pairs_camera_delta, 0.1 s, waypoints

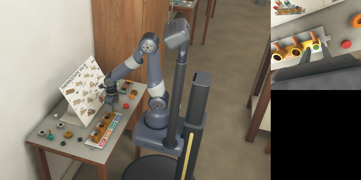R -149 118 1771, -3 80 59, 33 -55 76, 37. Base. Camera 1218, 3 -81 -59

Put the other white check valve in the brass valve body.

position x=+0 y=-3 z=+0 rotation rx=+0.1 ry=-0.1 rz=+0.1 | base forward=+0 left=+0 turn_left=+0.0
